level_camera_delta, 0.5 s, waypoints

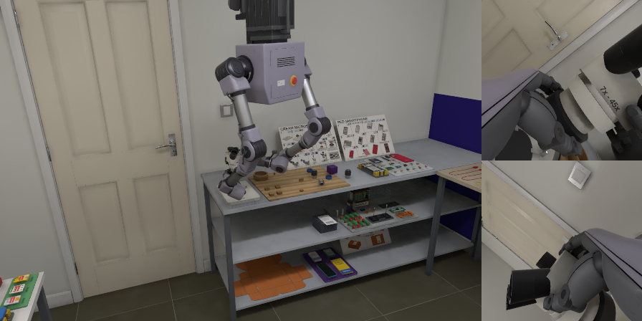R -22 621 1861, -93 -11 -35, -33 -18 93, 73, tips 15 4 124, 25 94 125, 5 90 125, -12 43 56, -28 41 51. L -56 712 1841, 47 0 88, 88 0 -47, 85, tips 15 2 125, 25 -98 125, 5 -98 125, -15 -93 122, -37 -89 109. Base. Camera 1639, -2 33 94, 100 5 0

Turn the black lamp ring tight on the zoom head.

R500500500500500500485t503547490i498474499m500477496r500500500l500500500 L495499497500510500504t500501500i500498500m500498500r500498500l500499500 B500500500
